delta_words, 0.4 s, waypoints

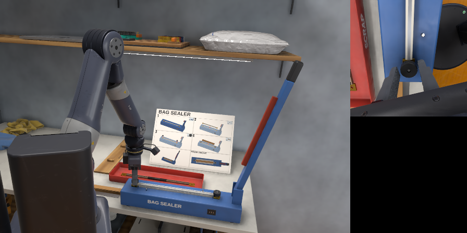R -136 585 928, 0 100 -1, 13 -1 -99, 35. Base. Camera 685, 1 32 95, 100 -5 0

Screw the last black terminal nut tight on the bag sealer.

R up 1 near 1 tipaway 0 close 35 B500500500
